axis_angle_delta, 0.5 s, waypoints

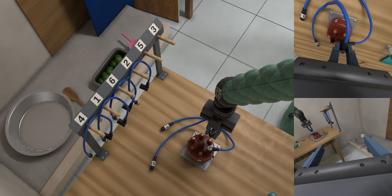R 593 -73 187, 39 92 -7, 92 -39 -10, 110. L 426 700 145, 0 33 -95, -99 -10 -4, 19. Camera 282 1062 1198, 34 -29 -89, -78 -62 -10

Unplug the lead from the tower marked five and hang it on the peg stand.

right position: 0.1 0.3 0.0; rotation: -0.77 0.51 0.38 0.1
left position: 0.9 -0.7 8.2; rotation: -0.54 -0.37 0.75 22.5; gripper: 0.0
